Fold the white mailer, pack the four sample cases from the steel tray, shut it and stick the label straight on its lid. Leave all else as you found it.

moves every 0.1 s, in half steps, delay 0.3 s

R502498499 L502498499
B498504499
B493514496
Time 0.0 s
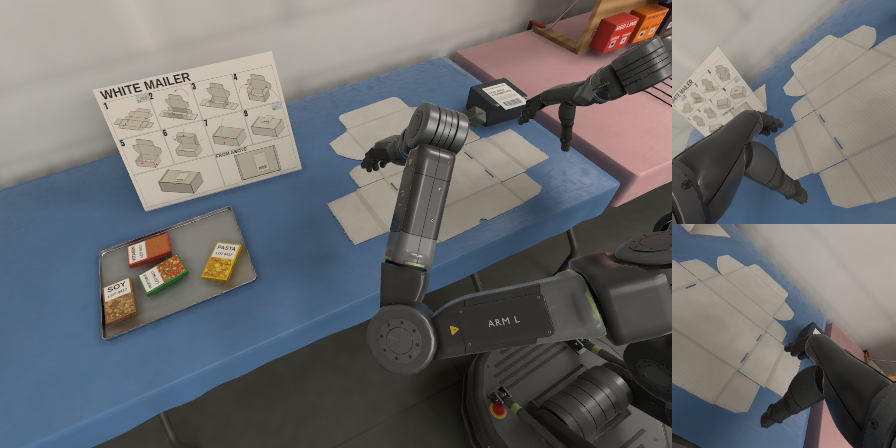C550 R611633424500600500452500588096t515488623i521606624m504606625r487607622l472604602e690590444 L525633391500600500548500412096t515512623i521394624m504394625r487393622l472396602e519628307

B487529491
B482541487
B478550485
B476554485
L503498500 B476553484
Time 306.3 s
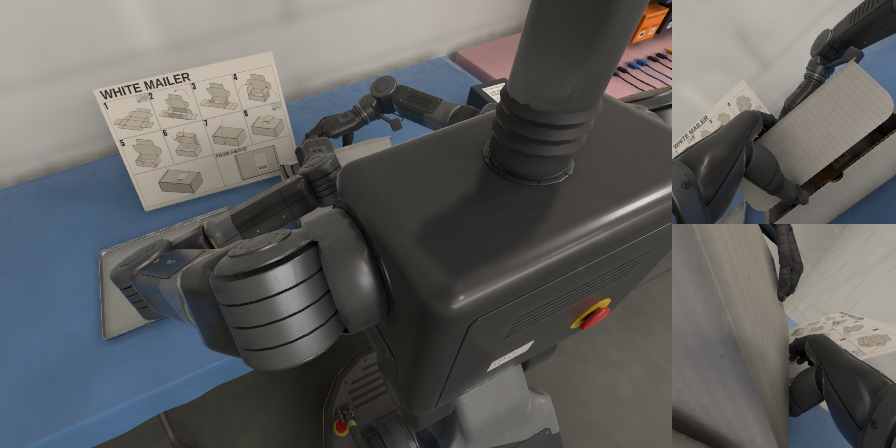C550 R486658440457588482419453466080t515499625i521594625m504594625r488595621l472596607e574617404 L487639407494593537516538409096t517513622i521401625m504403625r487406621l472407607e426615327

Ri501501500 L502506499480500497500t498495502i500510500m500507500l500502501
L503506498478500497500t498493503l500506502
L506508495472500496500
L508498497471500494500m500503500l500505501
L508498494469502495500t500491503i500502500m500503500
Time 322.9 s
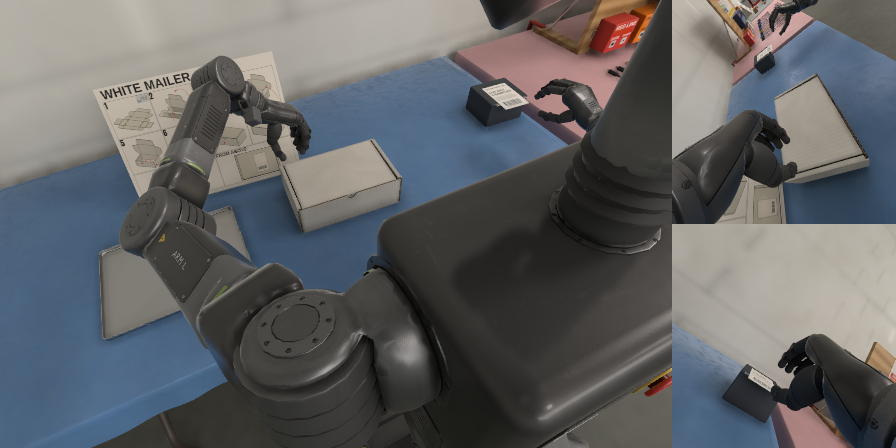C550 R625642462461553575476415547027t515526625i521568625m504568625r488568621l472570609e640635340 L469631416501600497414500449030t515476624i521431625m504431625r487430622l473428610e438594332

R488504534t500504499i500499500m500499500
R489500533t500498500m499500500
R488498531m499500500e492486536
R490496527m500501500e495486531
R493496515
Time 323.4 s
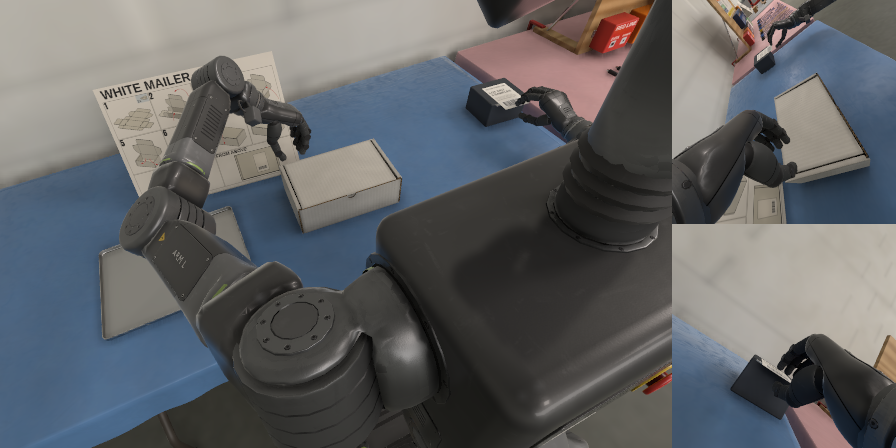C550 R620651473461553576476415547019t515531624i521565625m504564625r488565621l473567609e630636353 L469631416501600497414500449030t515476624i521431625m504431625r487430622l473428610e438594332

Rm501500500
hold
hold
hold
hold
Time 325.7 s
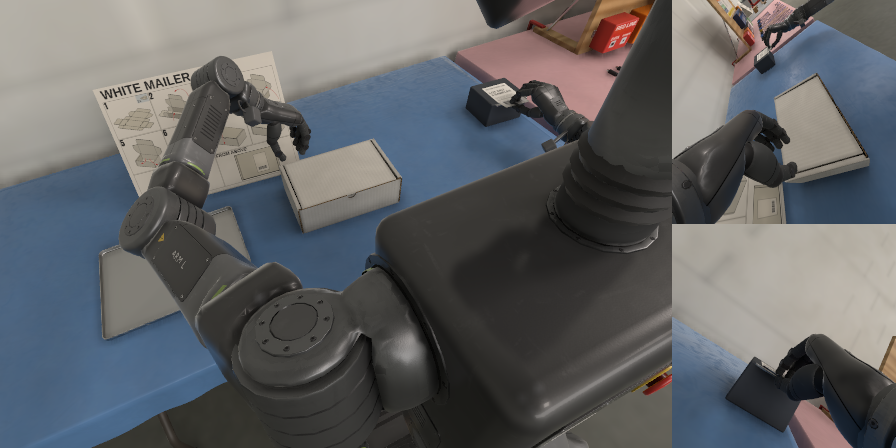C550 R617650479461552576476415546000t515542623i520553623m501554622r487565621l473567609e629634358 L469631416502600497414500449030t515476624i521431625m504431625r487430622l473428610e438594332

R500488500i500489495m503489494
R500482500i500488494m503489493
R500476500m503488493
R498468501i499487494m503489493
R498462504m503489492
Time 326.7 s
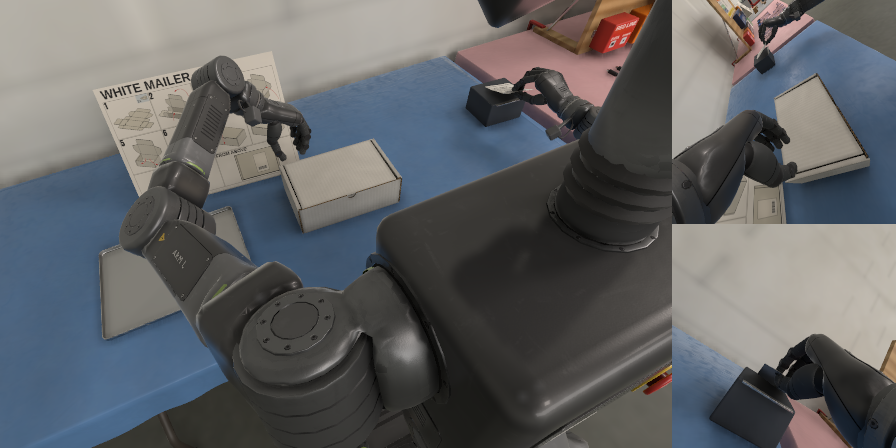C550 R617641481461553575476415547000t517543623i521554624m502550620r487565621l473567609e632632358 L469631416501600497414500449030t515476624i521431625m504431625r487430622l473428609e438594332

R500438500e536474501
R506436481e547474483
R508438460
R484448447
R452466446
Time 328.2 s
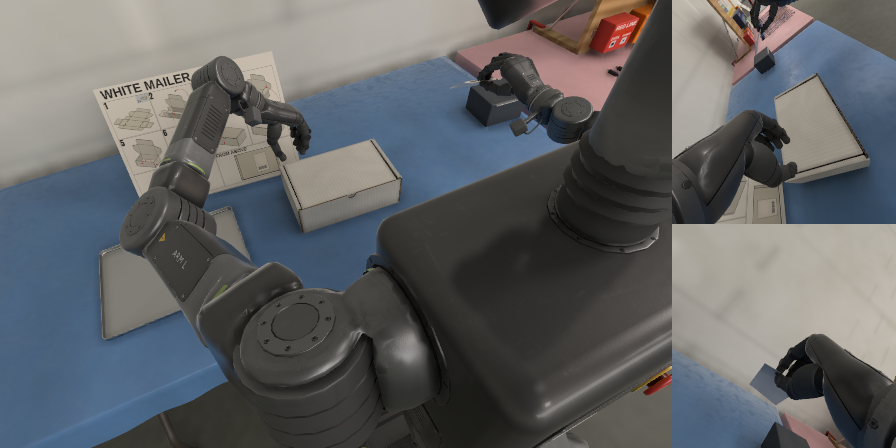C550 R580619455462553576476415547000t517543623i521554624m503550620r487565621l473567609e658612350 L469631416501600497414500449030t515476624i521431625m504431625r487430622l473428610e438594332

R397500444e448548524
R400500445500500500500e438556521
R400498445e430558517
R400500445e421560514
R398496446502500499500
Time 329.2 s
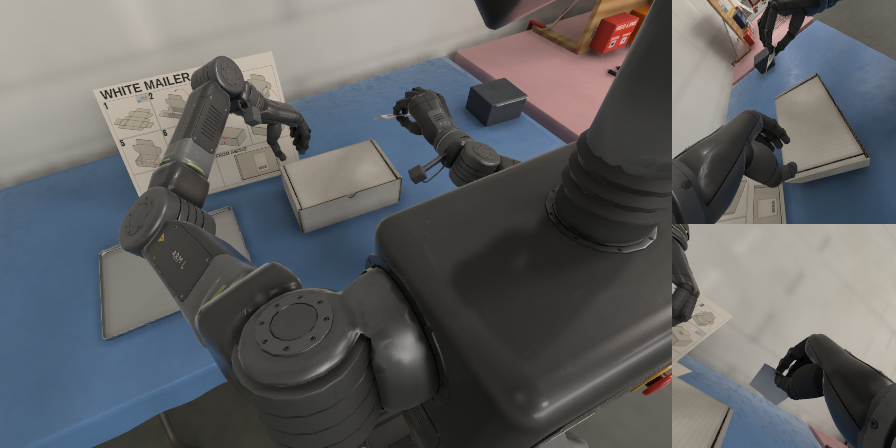C550 R528620427463553577477415547000t517543623i521554624m503550620r487565621l473567609e629633360 L469631416501600497414500449030t515476624i521431625m504431625r487430622l473428610e438594332

R400500445
R408500449e402520475
R443500467
R479498485
hold
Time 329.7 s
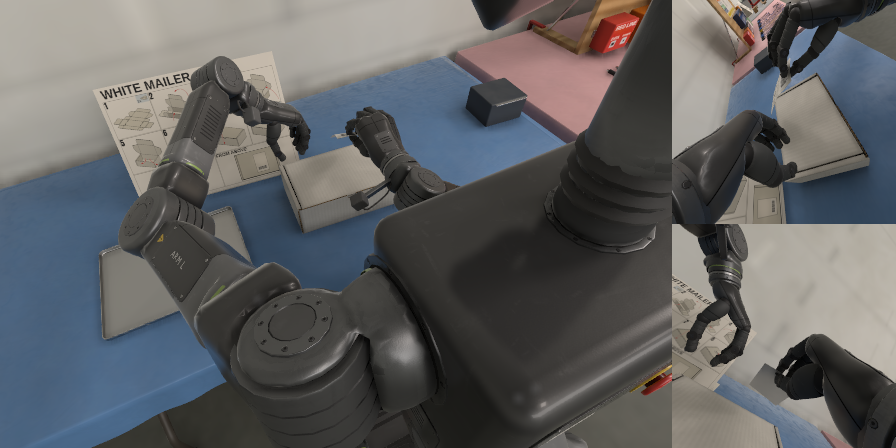C550 R502620413464553577477415548000t517543623i521554624m503550620r487565621l473567609e601643357 L469631416502600497414500449030t515476624i521431625m504431625r487430622l473428610e438594332

hold
hold
hold
R503500500
hold
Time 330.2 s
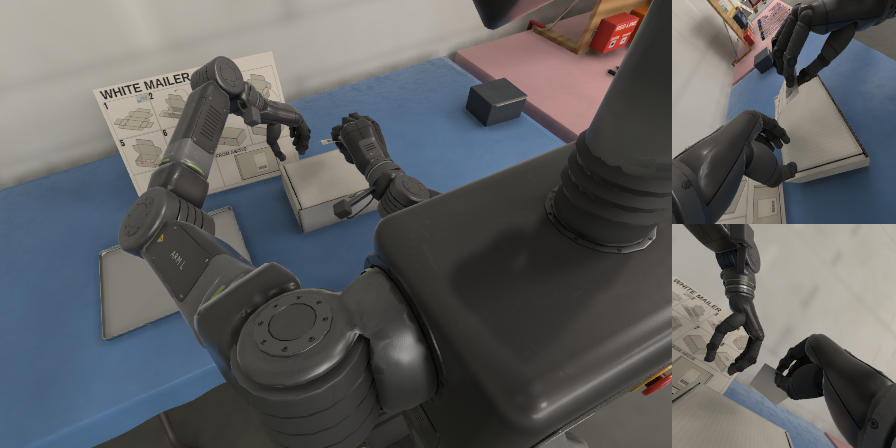C550 R497620410464553577477415548000t517543623i521554624m503550620r487565621l473567609e593645354 L469631416502600497414500449030t515476624i521431625m504431625r487430622l473428609e438594332

R504500499
hold
hold
hold
R501510504500490497500
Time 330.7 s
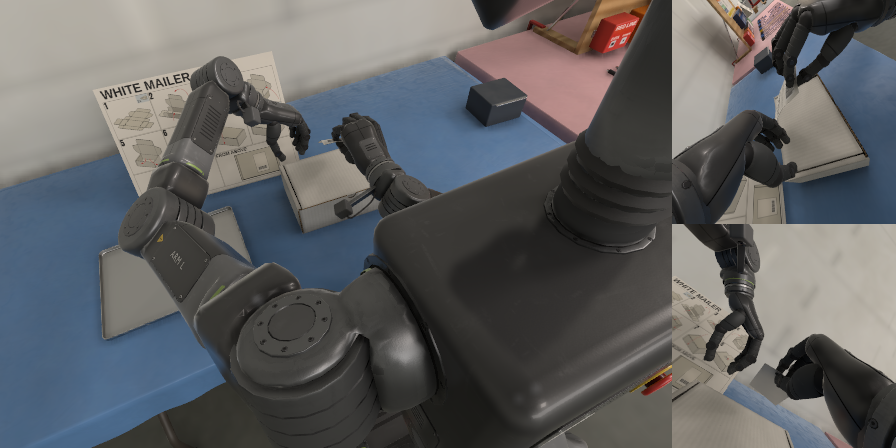C550 R497621410464553577477415548000t517543623i521554624m503550620r487565621l473567609e594645354 L469631416502600497414500449030t515476624i521431625m504431625r487430622l473428609e438594332

R500524510502482493500
R501530514503478490500
R500530510501478492500 L506498501
R501530504501484494500 L520502510
R502530499 L535508521
R502530496 L543512525
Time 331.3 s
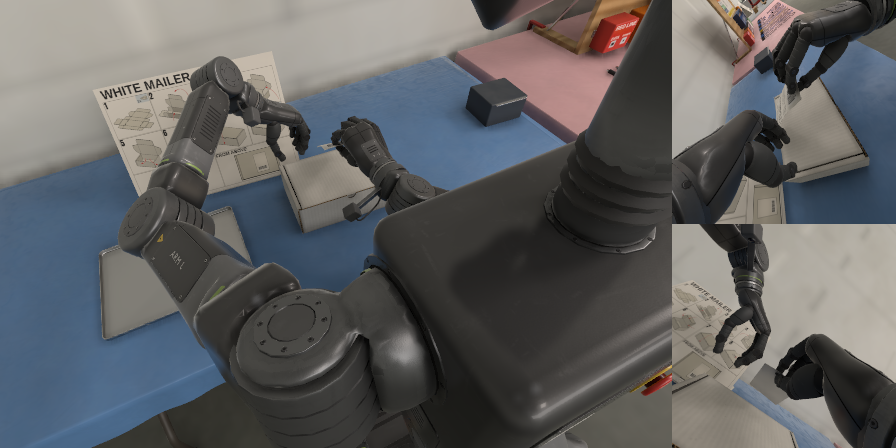C550 R496625412459554574469416544000t517543623i521554624m503550620r487565621l473567609e600643358 L469631416502600497414500449030t515476624i521431625m504431625r487430622l473428610e438594332

R502530493 L545512527
R504526489 L545512527
R505522486 L543512528
R505518486 L545512527
R503514490 L541510525
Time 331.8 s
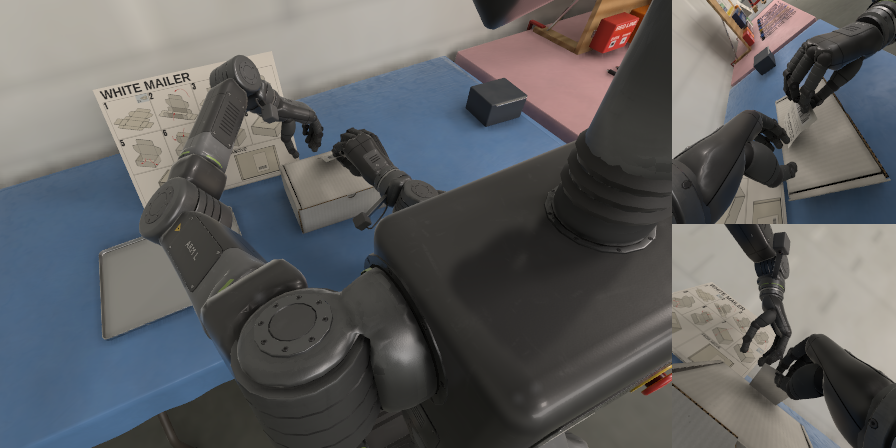C550 R496633412455555571464417541000t517543623i521554624m503550620r487565621l473567609e604643357 L477634421502600496414500449030t515476624i521431625m504431625r487430622l473428610e444595338

R502508493 L526506515
hold
hold
hold
L500498497
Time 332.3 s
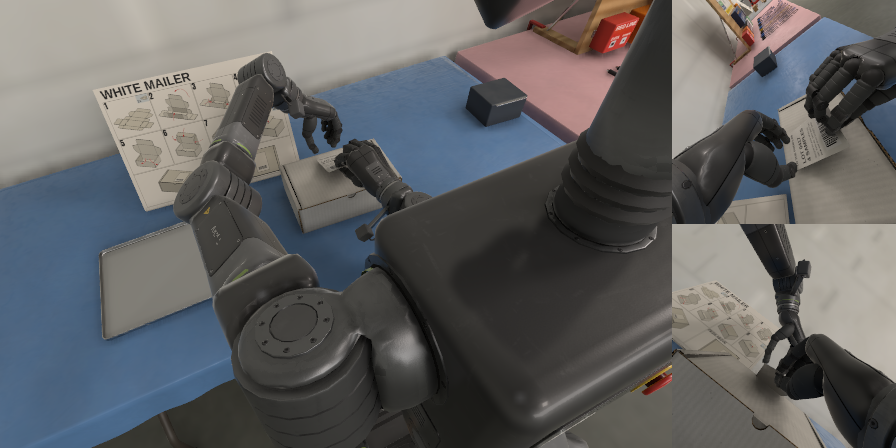C550 R497638410455555571464417541000t517543623i521554624m503550620r487565621l473567609e606644354 L487637428502600496414500449030t515476624i521431625m504431625r487430622l473428609e453594344

hold
R499496498 L503498498
hold
hold
hold
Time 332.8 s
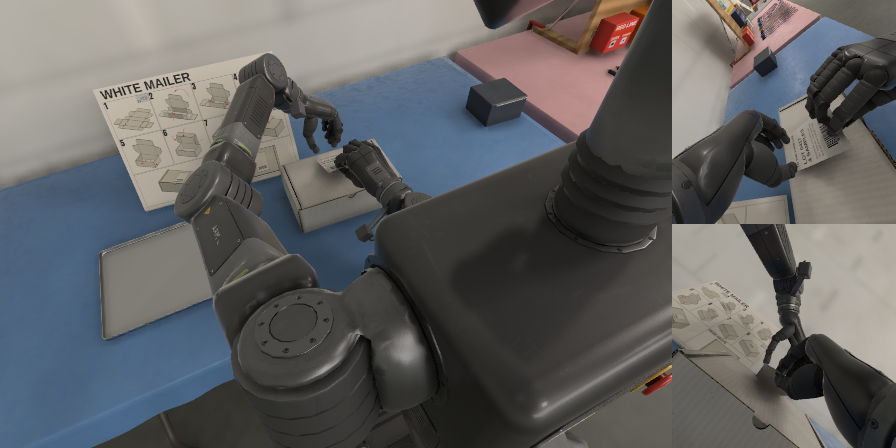C550 R497638410455555571464417541000t517543623i521554624m503550620r487565621l473567609e606644354 L487637428502600497414500449030t515476624i521431625m504431625r487430622l473428610e453594344

L512516499
L520534500
L522538499
L514528499
L507520500
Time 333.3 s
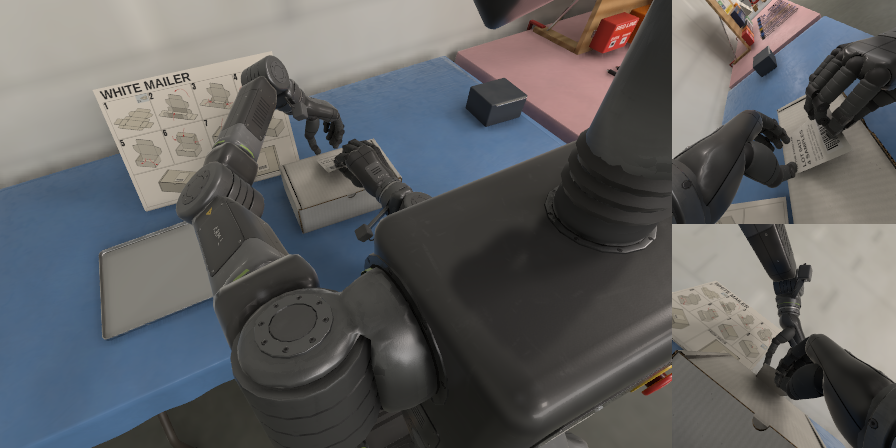C550 R497638409455555571464417541000t517543623i521554624m503550620r487565621l473567609e606644354 L488639428502600497414500449030t515476624i521431625m504431625r487430622l473428610e454595344

L502516499
L500508497
hold
hold
Rt501511496i499496499m501499500 Lt499500500
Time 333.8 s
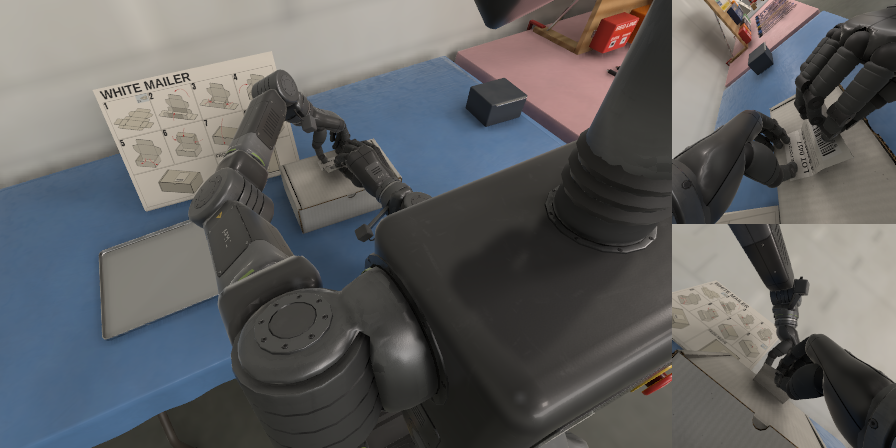C550 R497638410455555571464417542000t517543623i521554624m503550620r487565621l473567609e606644354 L491646428502600497414500449030t516476624i521431625m504431625r487430622l473428609e457598344

Rt500501500i500499500m500499500
Rt500499500i500501500m500501500r500501500l500501500 Lm500499501
Rt500498500i500501499m499501499r500502500l500502500
Rt500498499i500502499m499502499r500503500l500503500
Rt500497500i500503500m499503500r500503500l500504500
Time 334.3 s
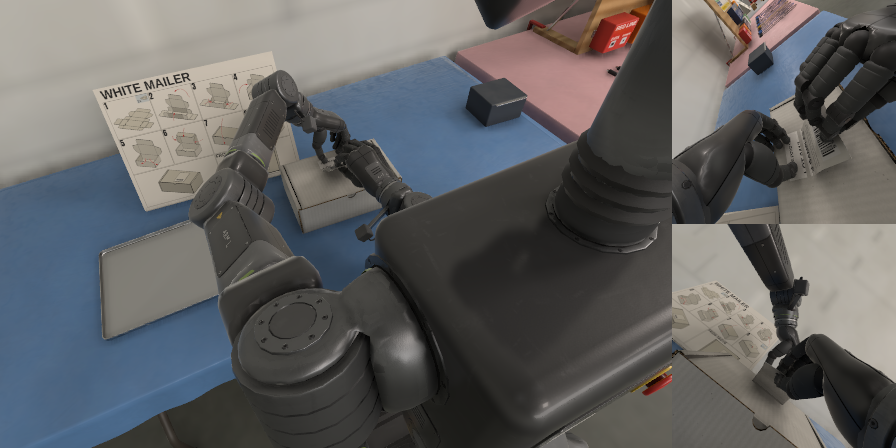C550 R497638410455555571464417541000t517542624i521555624m503551621r487565621l473567609e605644354 L491646429502600497414500449030t515476624i521431625m504431625r487430622l473428610e457598344

Rt499487500i500510501m499509502r500508500l500509500
Rt498480500i500514501m500516504r500509500l500512500 Lm500498501
Rt498479500i500511501m500512504r501506500l500508500
Rt497483500m502510503l500502500
Rt496489500r501499500l500497500
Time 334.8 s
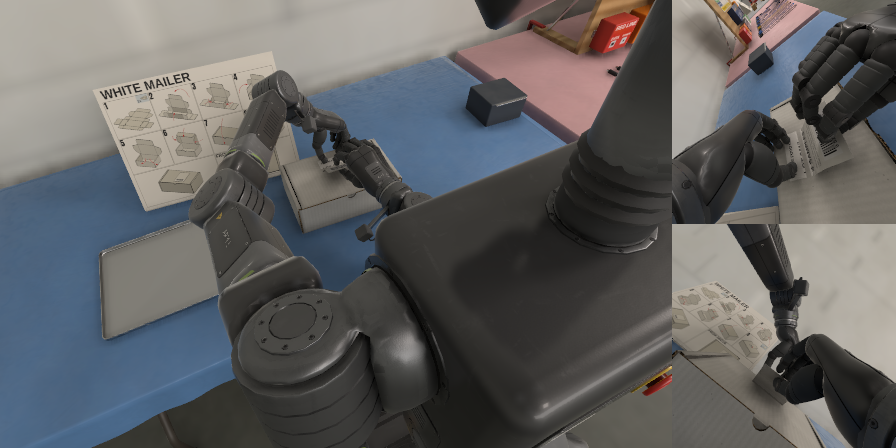C550 R497638409455555571464417541010t517534624i521562624m502557621r487572622l473575609e605644354 L491646429502600497414500449030t515476624i521431625m504431625r487430622l473428610e457598344

Rt495494500m502504501r500497500l500496500
R505498496t495498500r500496500l500496500
R508500487t495501500r500496500l500496500
R509500476t496503500l500497500
R512498466t498504500r500499500
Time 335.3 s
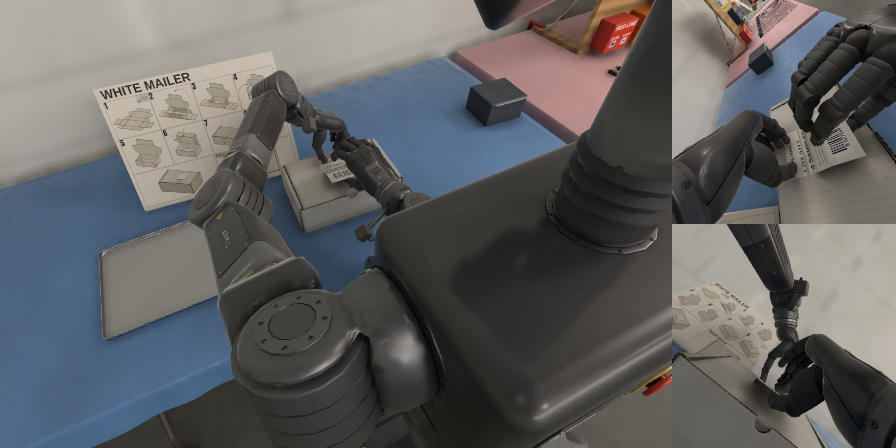C550 R497638409455555571464416541041t516514624i521570625m504570625r487574622l473577609e605644354 L491646428502600497414500449030t515476624i521431625m504431625r487430622l473428609e457598344

R513496461t500505500 Lm500498502
R516496454t501505500
R513498461t501505500
R507498480t502504500
Lm500497501
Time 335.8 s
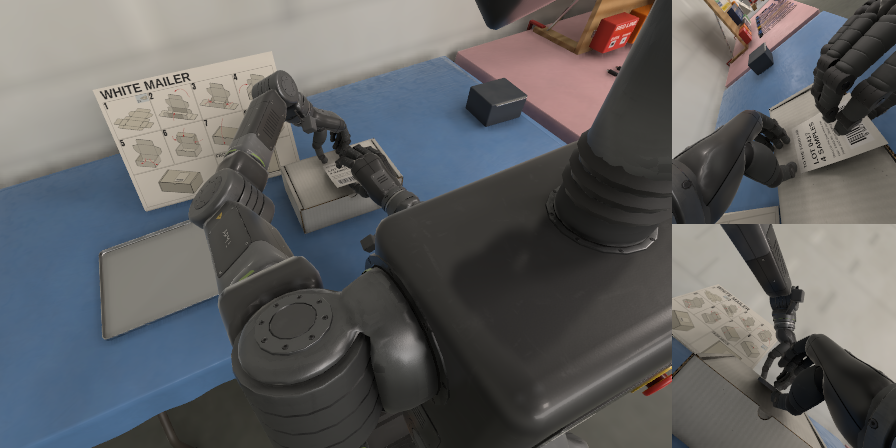C550 R500638402455554571464416541037t512519624i521570625m504571625r488571622l473574609e608645351 L491646428502600497414500449030t515476624i521431625m504431625r487430622l473428610e457598344

hold
Rt501501500
Rt501501501
R499498498 Lm500497501
Rt501500501 L499494498
L498484497
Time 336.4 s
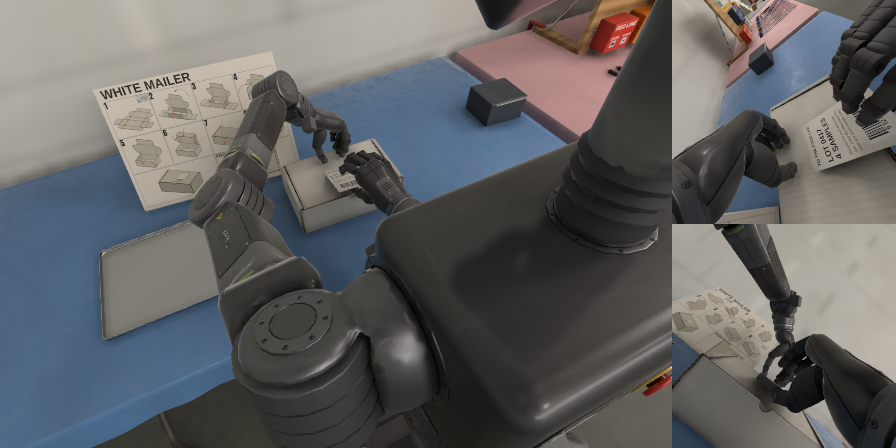C550 R501638398455555571464417541032t514524624i521570625m504571625r488571622l473574609e610645348 L491646428502600497414500449030t515476624i521431625m504431625r487430622l473428609e457598344

R500498503t501499500 L497474500m500497501
R498498507 L497470500m500501500
R493498515 L497470500500498500500m500502499
R491496522 L494470499500496500500e487484500
R489498526 L496480498
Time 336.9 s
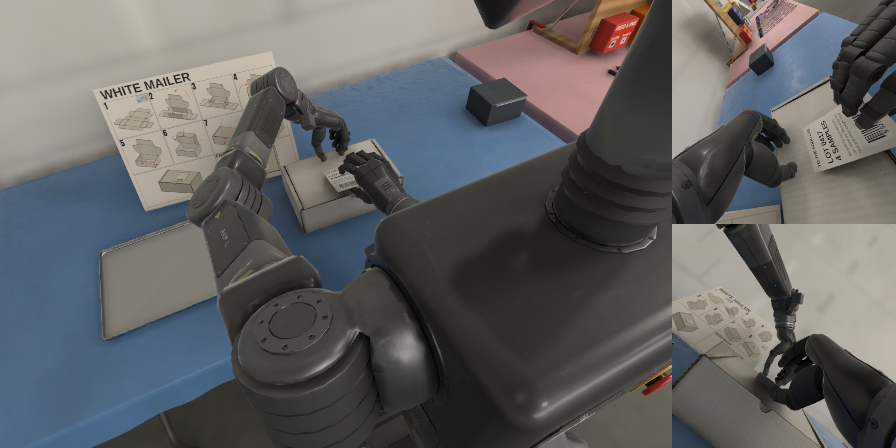C550 R501638399455555571464417541032t515524625i521570625m504571625r488571622l473574609e610645348 L491643428502600497414500449031t515476624i521431625m504428626r487430622l473428610e456597344

R487498527t499499499
R487498527
R489498528
R491498522
R493498515
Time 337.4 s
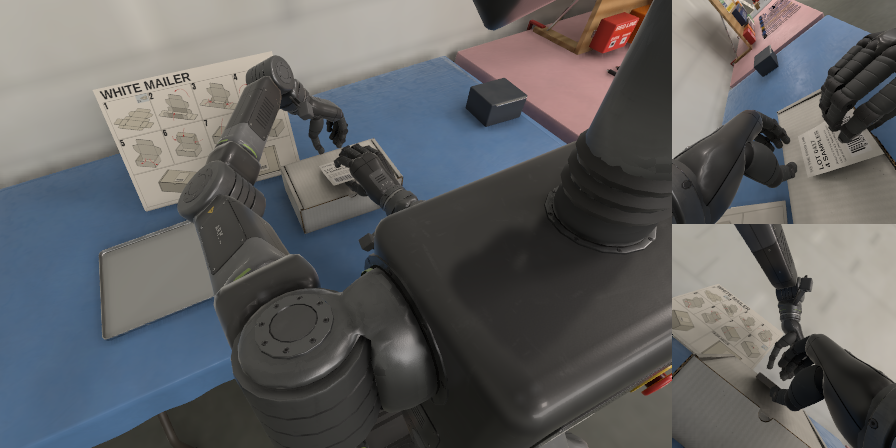C550 R498638405455555571464417541032t516523625i521570625m504571625r488571622l473574609e607645352 L490638429502600497415500448030t515476624i521431625m504430625r487430622l473428610e454595345

hold
hold
hold
hold
Rt500501500
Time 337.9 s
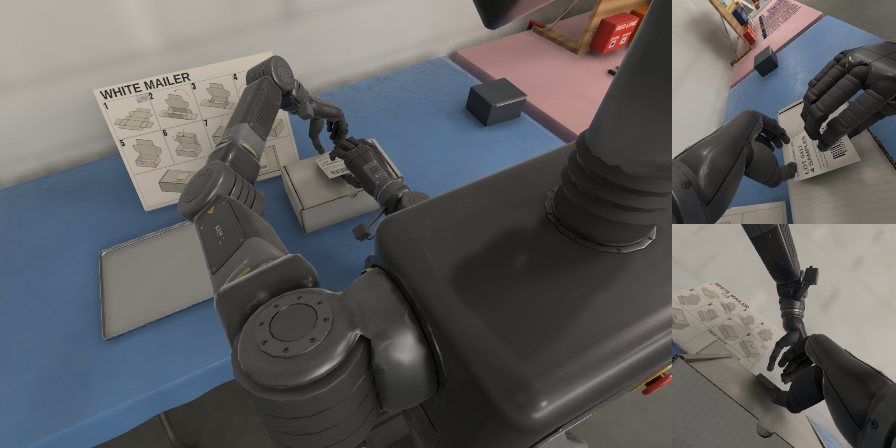C550 R496638410455555571464417541033t515522624i521570625m504571625r488571622l473574609e604644355 L490638429502600497415500448030t515476624i521431625m504430625r487430622l473428609e454595345

Rt500501500
Rt500501501
R500498497
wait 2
L502508493
L506518488
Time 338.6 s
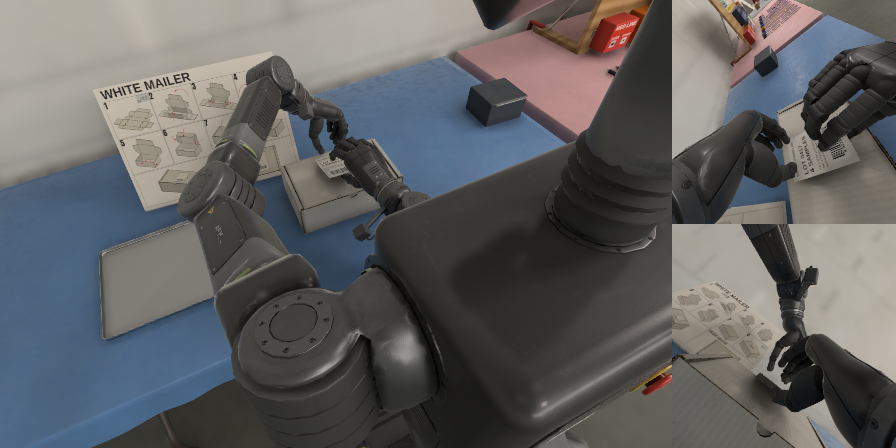C550 R496638410455555571464417541033t515523625i521570625m504571625r488571622l473574609e605644355 L490638429502600497415500448030t515476624i521431625m504430625r487430622l473428610e454595345

L508524487
L507522490
L504518492
L501516494
Rt500500499 L500514497
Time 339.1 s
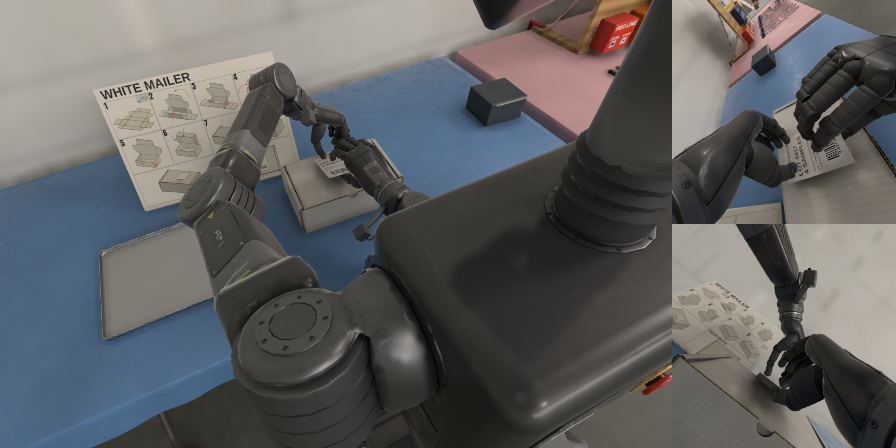C550 R496638410455555571464417541032t515523625i521570625m504571625r488571622l473574609e605644355 L491642427502600497415500448030t515476624i521431625m504430625r487430622l473428610e454597343

L500512500
Rt500499499 L500506500
R500498497 L499506498
hold
L498504497500500500500
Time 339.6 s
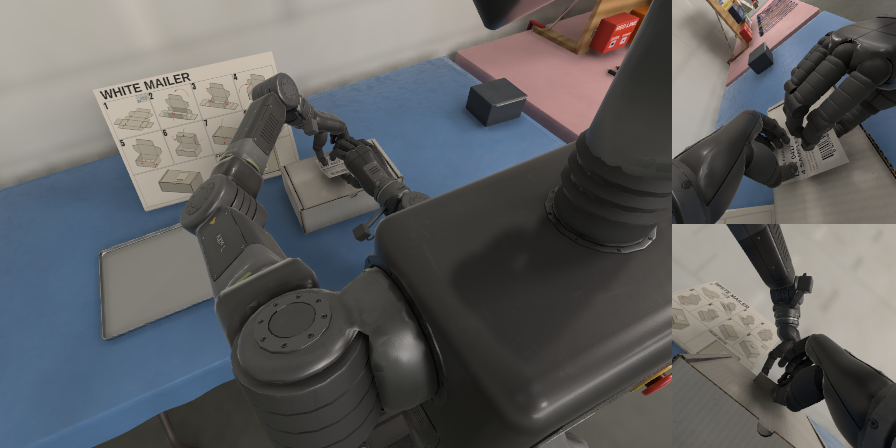C550 R496638410455555571464417541033t515523624i521570625m504571625r488571622l473574609e604644355 L492646426502600497415500448030t515476624i521431625m504431625r487430622l473428610e454599343

Rt500501500 Lt500499500m499498501
Lm499498502
R500498497
R503502490
R507504482
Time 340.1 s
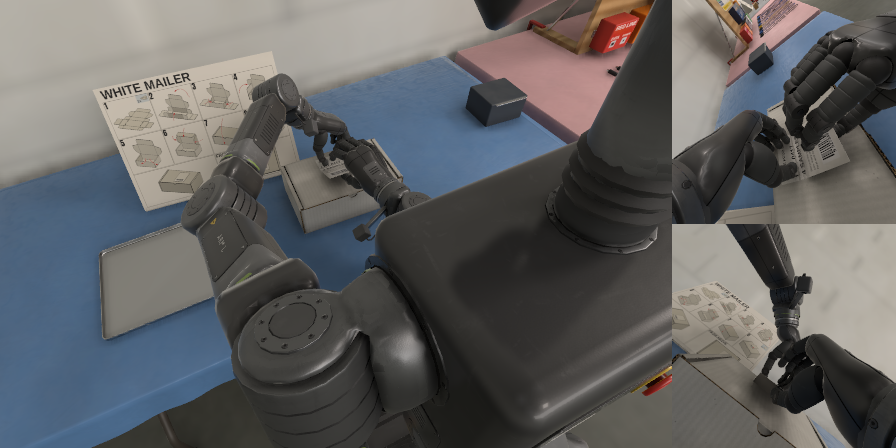C550 R496638410455555571464416541034t515522624i521570625m504571625r488571622l473574609e604644355 L492646426502600497415500448030t515476624i521431625m504431624r487430622l473428610e454600342

R510502473t501501500 Lm500497502
R511500467 Lt500501500
R512498466 Lm500496502
R510498470 L499506498m500496502
R507498480 Lm500496502
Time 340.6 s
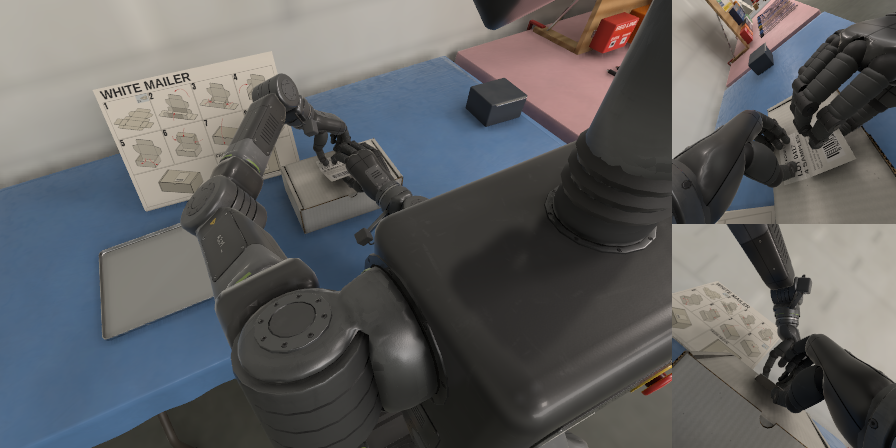C550 R497639407455555571464416541033t514522624i521570625m504571625r488571622l473574609e606644353 L492646426502600497415501448029t515475624i521431625m504432625r487430622l473428610e454600342

Lm500495502
hold
hold
Lm500494502
hold
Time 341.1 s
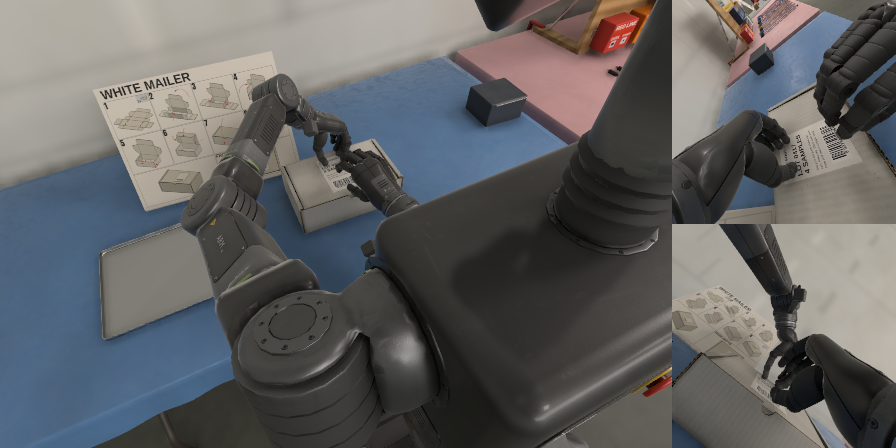C550 R499639401455555571464417541033t515523624i521570625m504571625r488571622l473574609e608645350 L492646426502600498415501448030t515476624i521431625m504432625r487430622l473428610e454600342

R500498503 Lm500493502
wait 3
R529496516496510501500 Lm500493503
R558496532488520501500
R573496538486524501500
R571496539486526501500 Lm499493503
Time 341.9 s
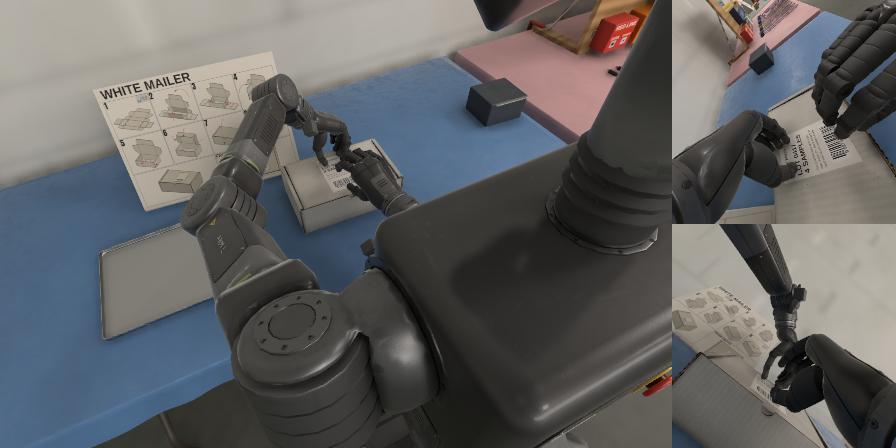C550 R499639402455555571464417541033t515523624i521570625m504571625r488571622l473574609e608645350 L491646426502600498415501448030t515476624i521431625m504432625r487430622l473428610e454600342

R562498536487524500500 Lm499492503
R549504529490518500500
R529512516494510499500i500501500
R511518504 L500506497
R500518500 L502506493m500491503
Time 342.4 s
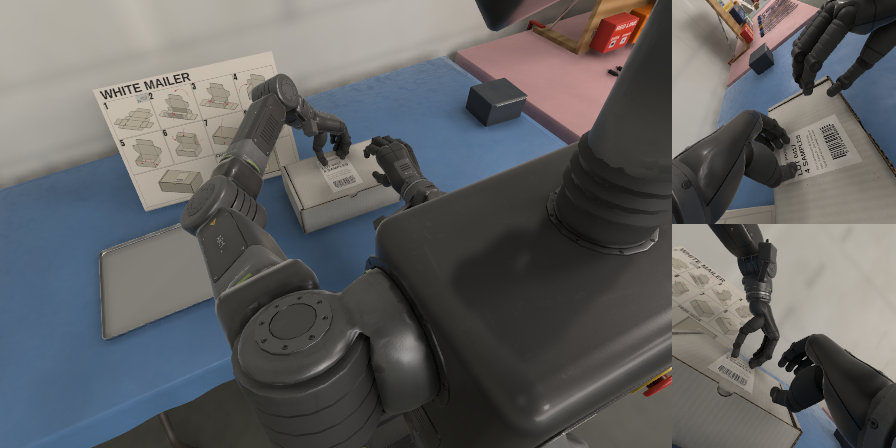C550 R516638411469562572474422557033t515523624i521570625m504571625r488571622l473574609e614644349 L491646426502600498415501448030t515476624i521431625m504432625r487430622l473428610e454600342

R499516498 L505506486
R500510500 L507506480
L508508477
L506508481
Rt499497500 Lm501497501
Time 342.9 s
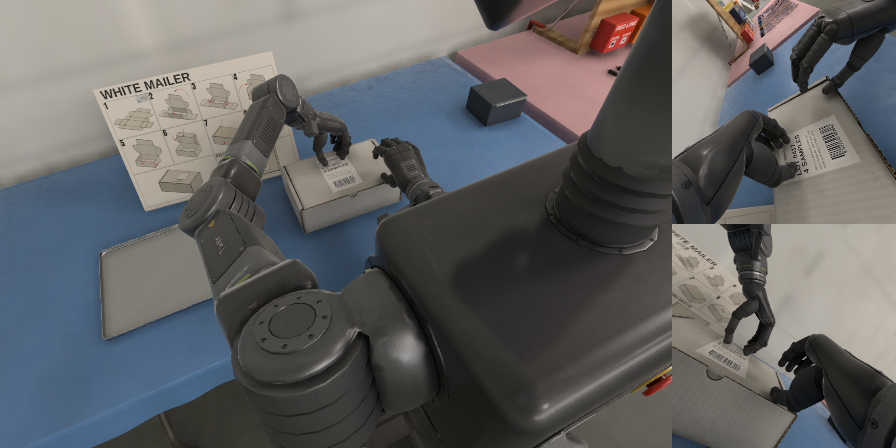C550 R520643413472564571476423560033t515523624i521571625m504571625r488571622l473574609e616644347 L492646426502600498415501448031t515476624i521431625m504430626r487430622l473428610e453600341

Rt499497501 Lm501498501
Rt499496501 Lm501500500
hold
R500504500t499495501 L503508488m501501500
R500506500 L506506478m501502501
L509506468m500502501
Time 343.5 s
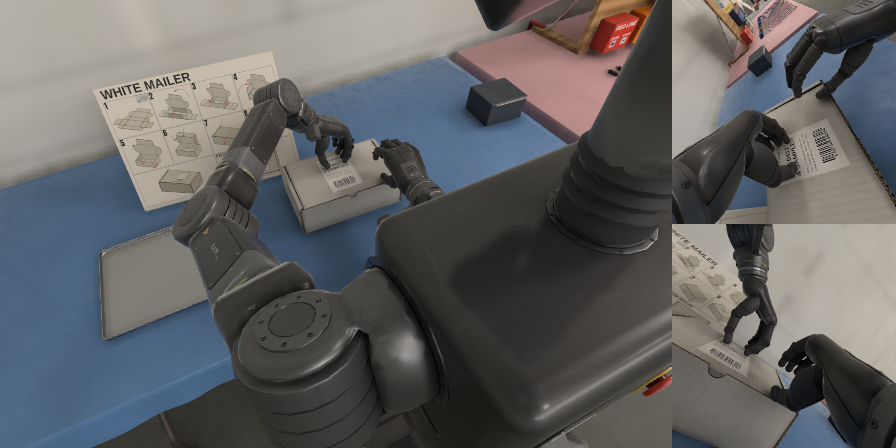C550 R520643413472564571476423560031t516525624i521571625m504571625r488571622l473574609e616644347 L493646423502600498415501448033t515476624i521431625m504426626r487430622l473428610e451602339

R500506500t498493501 L511506462m500502501
Rt498492501 L515506457
L514506455m500501500e475510476
Rt498491501 L514506458e478508477
Rt498490501 L513506463e483508480
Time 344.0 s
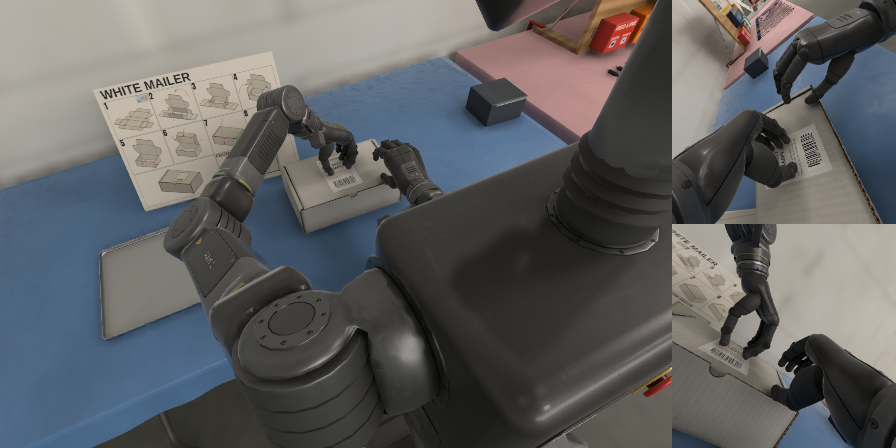C550 R520643413472564571476423560030t515526624i521571625m504571625r488571622l473574609e616644347 L495646417502600498415501448031t515476624i521431625m504430626r487430622l473428610e448604336

Rt498489501 L511506467
L510504473
Rt498488501 L504504482m501498501
hold
Rt498487501 L500504497
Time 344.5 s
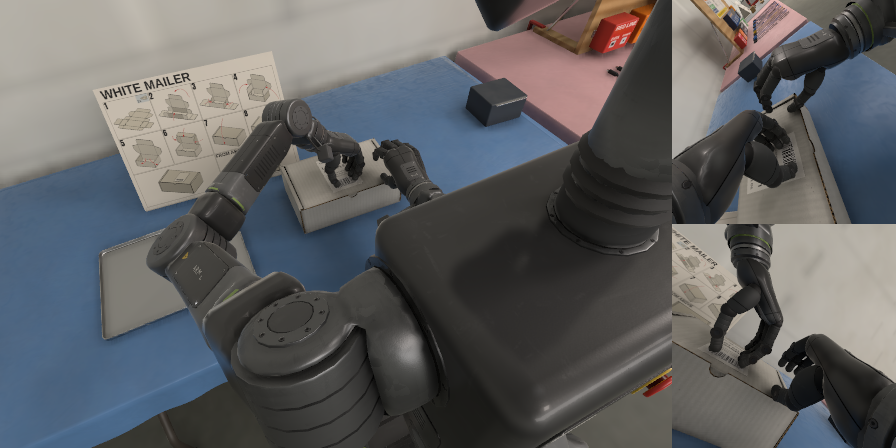C550 R520643413472564572476423560030t515526624i521571625m504571625r488571622l473574609e616644347 L499646408502600498415501448030t515476624i521431625m504432625r487430622l473428610e442606330

Lm500498501
R500502500t499483501i500503500m500503500r500503500l500503500 L500502497t500503500i500497500m500494501r500497500l500497500
R500488500t499475500i500509500m500509500r500509500l500509500 L500486497t500508500i500491500m500487501r500491500l500491500
R503472500t499471499i500510500m500510500r500511500l500508500 L496470498t500512500i500488500m500484501r500488500l500490500
R522462506500500500500t499473498m500508500r500508500 L480458493m500487500l500492500
R546456516l500503500 L458460484m500496500l500496500
R569452523 L433462473m500501500
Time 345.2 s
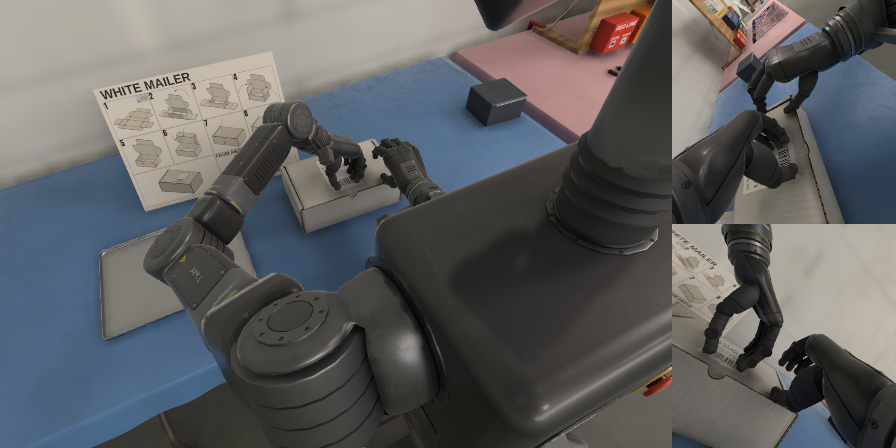C550 R520642413472564572476423560039t515520624i521574625m504574625r487575622l473577609e615644348 L499646406502600497415500448037t515479624i521428625m504427626r487427622l473424610e441607329

R583450528t500510501 L416464467
R590452531t501516502 L407464464
R583456528t501515501 L408466463
R553470518t501509500 L407466464
L407466464e458472454
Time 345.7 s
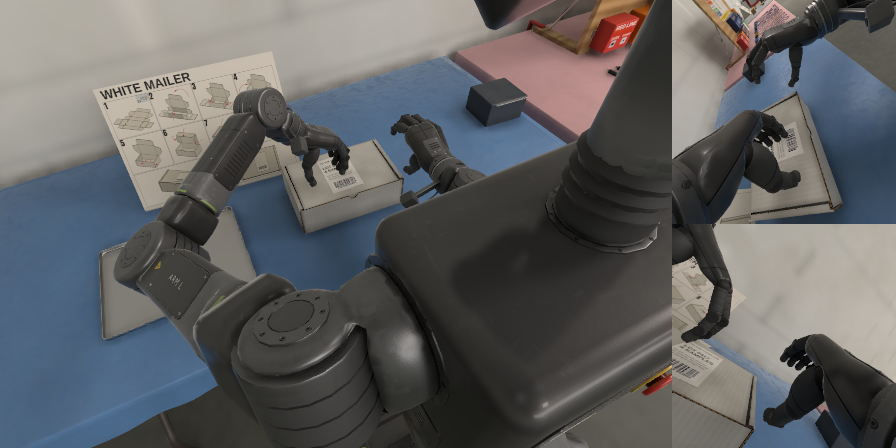C550 R533631418472564571476423560071t514496623i521581625m504582625r487582622l472584609e628638352 L486636401502600497415500448056t515488624i521419625m504417626r487418622l473416610e433603323

L407466464
R499498498 L411466467
L446478478
L481490491
hold
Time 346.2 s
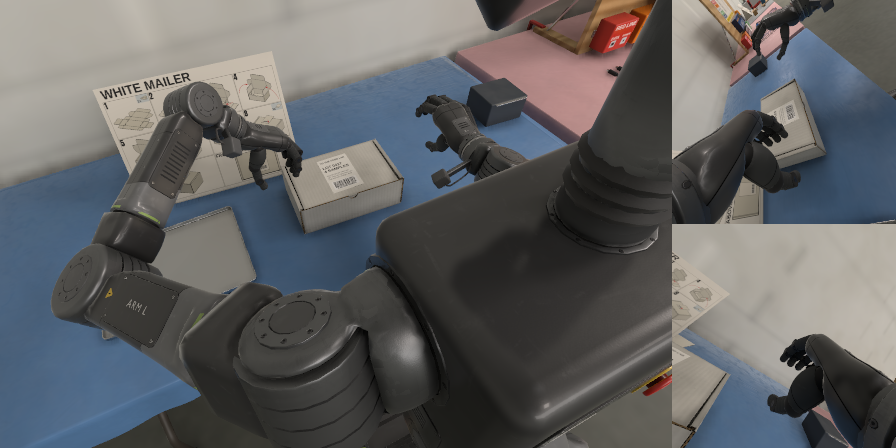C550 R544625423472564571476423560055t515512624i521581625m504582625r487582622l472584609e639629355 L462627392502600498415500448056t515489624i521419625m504417626r487418622l473416610e422597310

hold
hold
hold
hold
hold
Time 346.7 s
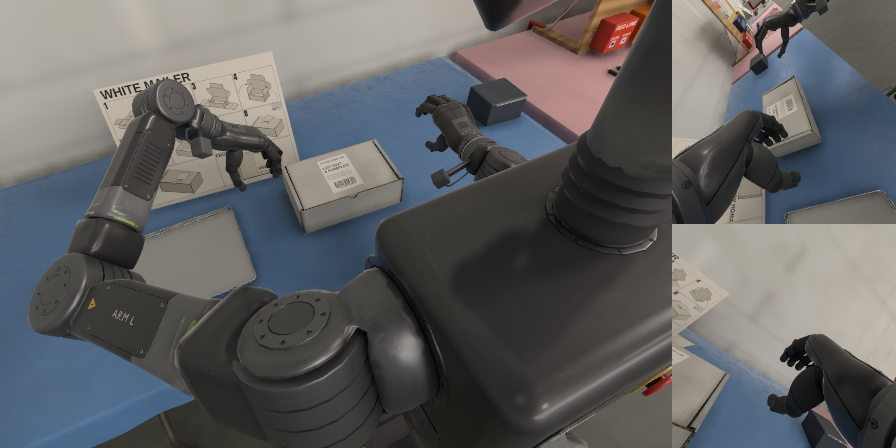C550 R544625423472564572476423560055t515512624i521581625m504582625r487582622l472584609e639629355 L455625389502600497415500448056t515489624i521419625m504417626r487418622l473416610e420595307

hold
hold
hold
hold
hold
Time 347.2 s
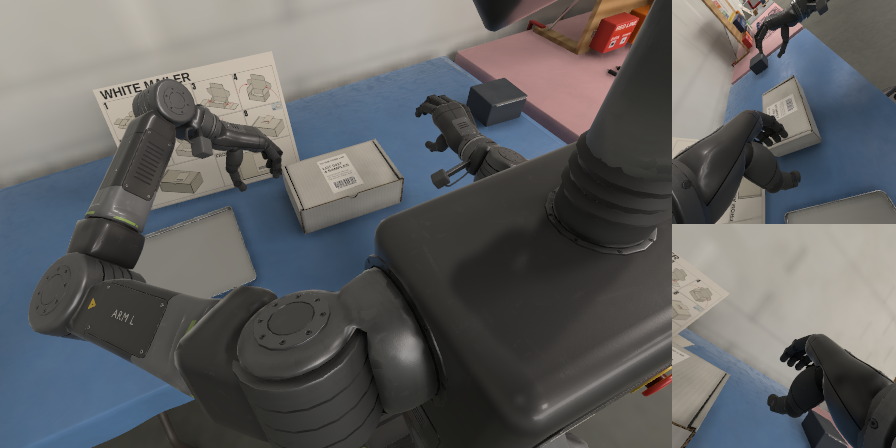C550 R544625423472564572476423560055t515512624i521581625m504582625r487582622l472584609e639629355 L455625389502600497415500448056t515489624i521419625m504417626r487418622l473416610e420595307

hold
hold
hold
hold
hold
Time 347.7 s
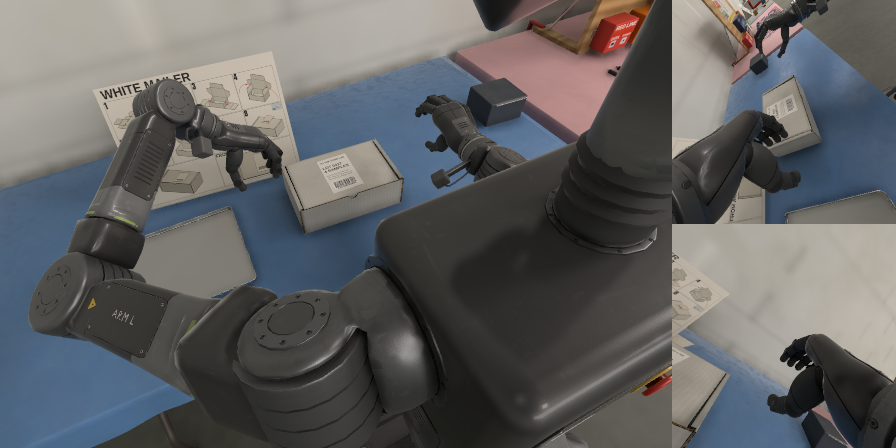C550 R544625423472564572476423560055t515512624i521581625m504582625r487582622l472584609e639629355 L455625389502600497415500448056t515489624i521419625m504417626r487418622l473416610e420595307

done
